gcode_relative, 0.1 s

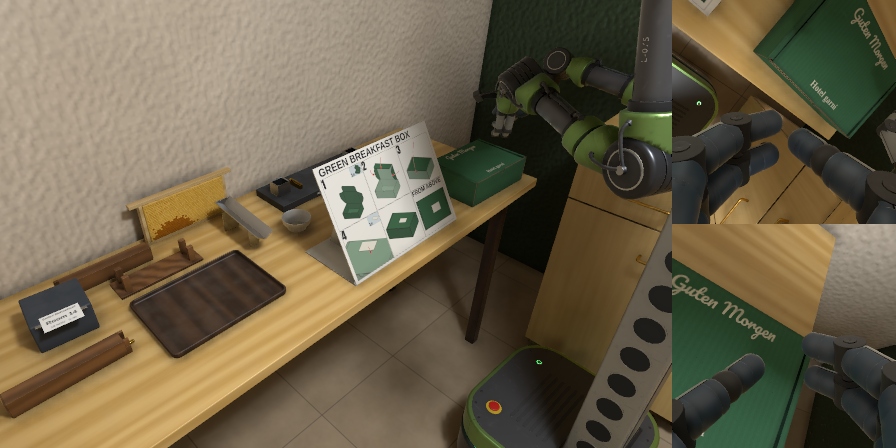R 516 -192 218, 73 -9 -68, 38 -77 51, 23, tips 0 -21 145, 12 20 146, -12 20 146. L 385 18 285, 25 -31 -92, 58 -71 40, 4, tips 0 11 145, 12 -10 146, -12 -10 147. Base. Camera -236 1117 794, 63 -54 -56, -65 -76 0

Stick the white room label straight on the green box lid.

T1 G91 G1 X2.4 Y4.7 Z4.9 A-1.7 B-1.1 C3.6 S23.8
T2 G91 G1 X0.0 Y0.0 Z0.0 A0.0 B0.0 C0.0 S3.8
